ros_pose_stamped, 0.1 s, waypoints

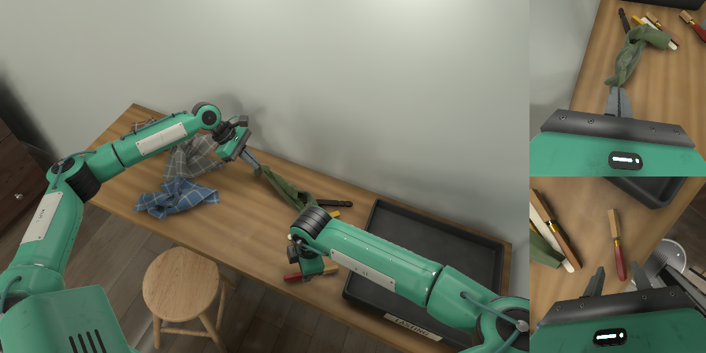R 502 -119 53, 1 0 -100, -77 -63 0, 50. L 730 135 74, 8 -67 -74, -100 -3 -9, 2. Base. Camera 133 -191 927, 53 26 -80, 44 -90 0
right_pose: {position: {x: 0.5023, y: -0.1194, z: 0.0531}, orientation: {x: -0.903, y: 0.429, z: -0.003, w: 0.001}}
right_gripper: {position: 0.0496}
left_pose: {position: {x: 0.7300, y: 0.1347, z: 0.0741}, orientation: {x: 0.656, y: -0.661, z: 0.287, w: 0.223}}
left_gripper: {position: 0.0020}
base: {forward: 0.0000, left: 0.0000, turn_left: 0.000}

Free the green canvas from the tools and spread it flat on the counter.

right_pose: {position: {x: 0.5001, y: -0.1150, z: 0.0331}, orientation: {x: -0.904, y: 0.429, z: -0.003, w: 0.001}}
right_gripper: {position: 0.0426}
left_pose: {position: {x: 0.7307, y: 0.1349, z: 0.0740}, orientation: {x: 0.656, y: -0.661, z: 0.284, w: 0.225}}
left_gripper: {position: 0.0000}
base: {forward: 0.0003, left: -0.0010, turn_left: 0.000}
